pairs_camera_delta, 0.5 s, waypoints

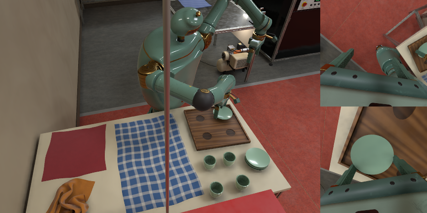R 348 24 1312, 3 72 69, -58 57 -57, 105. L 563 -303 1372, 3 72 69, -64 54 -55, 110. Base. Camera 1774, -2 -72 -69

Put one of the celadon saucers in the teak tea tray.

R: position x=+0 y=+3 z=+2 grip=-10 | base forward=+0 left=+0 turn_left=+0.0
